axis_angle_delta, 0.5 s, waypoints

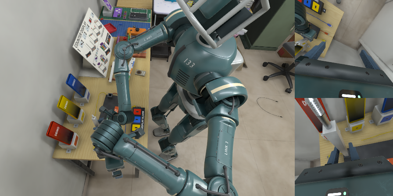R 534 67 89, 72 -26 -65, -34 -94 0, 30. L 445 306 313, -1 1 -100, 0 100 1, 110. Base. Camera 409 456 906, -18 -51 -84, -97 24 6

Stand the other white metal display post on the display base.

right position: -2.9 1.1 3.4
left position: 0.0 0.0 0.0
base: 0.0 0.0 0.0
